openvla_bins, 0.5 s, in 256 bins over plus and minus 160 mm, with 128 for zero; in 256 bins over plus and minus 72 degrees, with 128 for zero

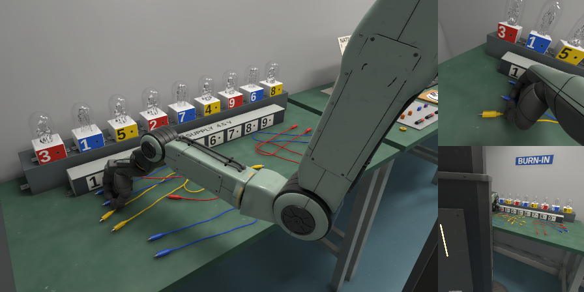R -287 153 833, -29 91 29, -60 -41 68, 0, tips 23 41 128, 25 65 130, 8 52 80, -13 49 71. Base. Camera 554, 0 -86 -51

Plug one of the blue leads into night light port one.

128 105 116 128 131 130 0 127 126 130 127 130 130 128 129 124 128 129 125 128 128 128
